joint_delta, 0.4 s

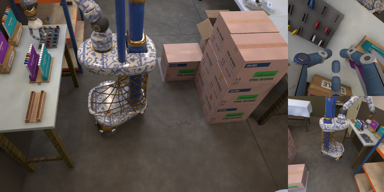R joints 22 30 6 107 -4 43 -105, 483 -132 882, -1 0 -100, -1 100 0, 19, tips 0 -18 146, 15 9 146, -15 9 146. Torso joints 514. Base. Camera -18 1177 1915, -12 -58 -80, -99 12 6

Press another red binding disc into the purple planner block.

R577571491476493453427501t500500500i500500500m500500500 B500500500
